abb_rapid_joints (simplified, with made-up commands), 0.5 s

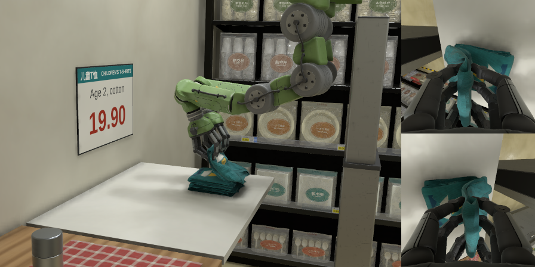R joints -15 -12 64 44 127 155 -46, 401 -55 141, -37 12 -92, -93 0 38, 5, tips 19 -11 145, 18 10 146, -18 10 146, -18 -10 145. L joints -16 -12 66 42 129 153 -44, 401 52 141, -38 -12 -92, 93 -1 -38, 3, tips 18 10 145, 18 -10 146, -18 -12 146, -18 8 145. Torso joints 847. Base. Camera -70 1642 544, 30 -93 -19, -95 -31 3
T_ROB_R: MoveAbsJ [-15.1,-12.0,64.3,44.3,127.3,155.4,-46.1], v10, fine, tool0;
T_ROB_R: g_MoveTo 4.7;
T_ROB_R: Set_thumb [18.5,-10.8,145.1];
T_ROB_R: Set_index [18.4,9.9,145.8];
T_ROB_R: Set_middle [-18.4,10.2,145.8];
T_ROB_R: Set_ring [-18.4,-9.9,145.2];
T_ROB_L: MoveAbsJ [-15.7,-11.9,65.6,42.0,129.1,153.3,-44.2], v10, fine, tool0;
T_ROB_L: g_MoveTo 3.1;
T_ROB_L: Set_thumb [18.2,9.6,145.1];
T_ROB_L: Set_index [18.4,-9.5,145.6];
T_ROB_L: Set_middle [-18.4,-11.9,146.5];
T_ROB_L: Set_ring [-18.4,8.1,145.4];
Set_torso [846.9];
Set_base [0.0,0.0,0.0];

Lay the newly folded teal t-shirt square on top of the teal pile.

T_ROB_R: MoveAbsJ [-14.2,-4.6,61.8,34.7,130.2,152.5,-44.6], v80, fine, tool0;
T_ROB_R: g_MoveTo 0.0;
T_ROB_R: Set_thumb [18.5,-2.6,142.0];
T_ROB_R: Set_index [18.4,-4.6,139.4];
T_ROB_R: Set_middle [-18.4,-4.3,139.2];
T_ROB_R: Set_ring [-18.4,3.4,139.9];
T_ROB_L: MoveAbsJ [-14.7,-4.0,61.2,34.7,130.2,152.9,-44.8], v80, fine, tool0;
T_ROB_L: g_MoveTo 0.0;
T_ROB_L: Set_thumb [18.3,1.1,141.4];
T_ROB_L: Set_index [18.4,4.9,139.1];
T_ROB_L: Set_middle [-18.4,3.9,139.4];
T_ROB_L: Set_ring [-18.4,-6.0,139.4];
Set_torso [840.1];
Set_base [0.1,-0.2,0.0];
